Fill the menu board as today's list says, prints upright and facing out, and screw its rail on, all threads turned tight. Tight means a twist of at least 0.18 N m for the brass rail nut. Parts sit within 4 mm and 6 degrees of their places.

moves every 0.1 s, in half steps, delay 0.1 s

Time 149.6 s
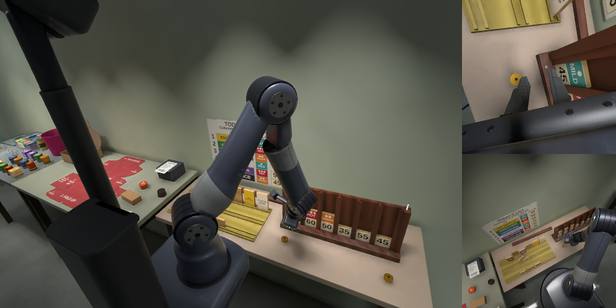C527 R531673425487587547544462581032e515540391

R396502529468498517500
R399502532473498511500
R401502536479500506500
R401500538483502501500
R404500539486502495500
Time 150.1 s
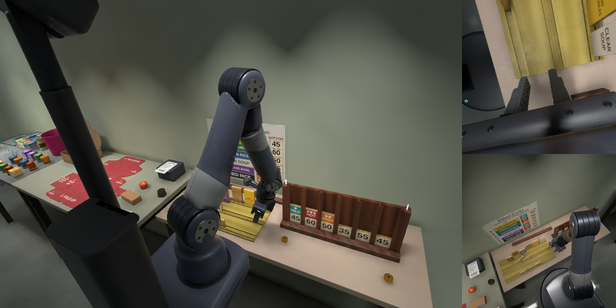C527 R504674434477595523546490588032e499536406

R405500540490504493500
R406500542491504492500
R405500540491504492500
R403500542491504492500
R406498542491504492500
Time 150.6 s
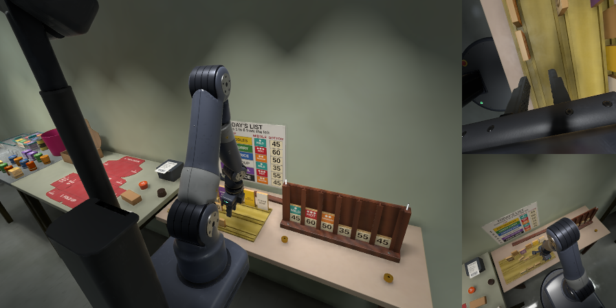C527 R480674444484598514547495588032e481535415

R406500542491502489500
R404502543491504489500
R408502541491504492500
R415504537491504492500
R424508533492504493500
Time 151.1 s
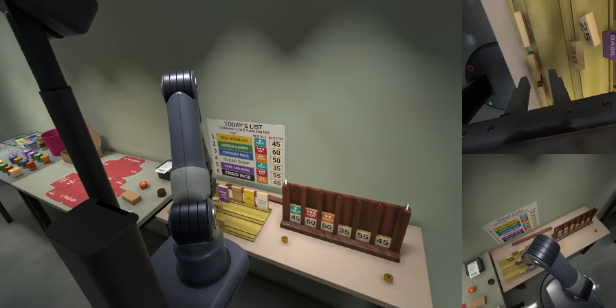C527 R455675455495600505549498587032e460537421

R440510526494502495500
R461510518498502497500
R477512510499502498500
R490508503
hold
